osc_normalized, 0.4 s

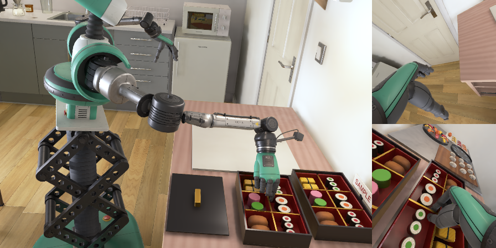R 506 -610 34, 9 -5 -99, -41 -91 1, 0, tips 16 35 125, 17 51 125, 6 45 63, -10 42 57, -22 42 51. L 423 339 211, 0 0 -100, -98 -18 0, 96, tips 15 12 123, 21 -106 124, 4 -106 125, -13 -107 122, -28 -104 102. Base. Camera -73 -1354 689, 32 85 -43, 95 -32 7

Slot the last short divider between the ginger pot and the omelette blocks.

[0.000, 0.000, 0.000, 0.000, 0.000, 0.000, 0.92, -0.002, -0.030, -0.001, -0.007, 0.036, 0.005, 0.000, -0.003, 0.013, 0.001, -0.007, 0.007, 0.000, 0.000, 0.000, 0.000, 0.000, 0.000, 0.000, 0.000, 0.000, -1.00, 0.000, 0.000, 0.000, 0.000, 0.000, 0.000, 0.000, 0.000, 0.000, 0.000, 0.000, 0.000, 0.000, 0.000, 0.000, 0.000, 0.000, 0.000]
